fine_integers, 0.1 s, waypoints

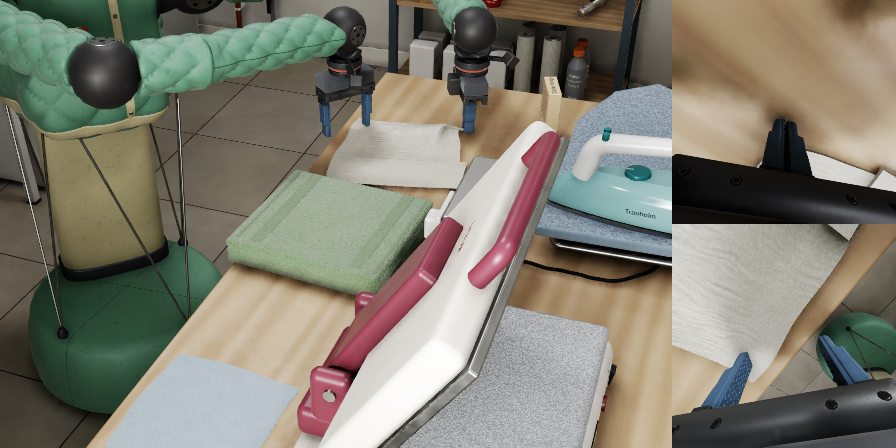R 466 436 16, 0 1 -100, 6 -100 -1, 80. L 577 658 15, 0 0 -100, 94 -33 0, 3. Camera 2087 -274 957, -77 32 -56, 40 92 -2
46559,43552,1593,-31301,-967,-59,8005,57694,65800,1525,25629,18166,-24,293

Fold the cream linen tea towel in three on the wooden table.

46529,43573,1439,-31429,-1120,58,7982,57649,66145,1414,26688,16569,-41,523
